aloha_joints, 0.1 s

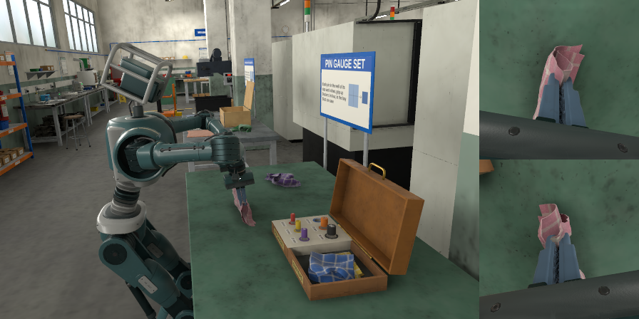R joints 99 34 -108 118 -97 74 -7, 397 -103 94, 12 1 -99, -99 -2 -12, 3. L joints 92 40 -101 120 -100 81 -9, 399 129 93, 12 1 -99, 99 1 12, 3. Torso joints 366. Base. Camera 208 -1462 634, 13 96 -26, 99 -15 -5
[1.609, 0.701, -1.756, 2.086, -1.752, 1.407, -0.158, 0.03, 1.732, 0.602, -1.889, 2.064, -1.688, 1.288, -0.116, 0.03, 0.366, 0.000, 0.000, 0.000]

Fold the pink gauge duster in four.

[1.586, 0.712, -1.784, 2.163, -1.854, 1.392, -0.074, 0.05, 1.713, 0.611, -1.921, 2.145, -1.801, 1.270, -0.017, 0.06, 0.366, 0.000, 0.000, 0.000]
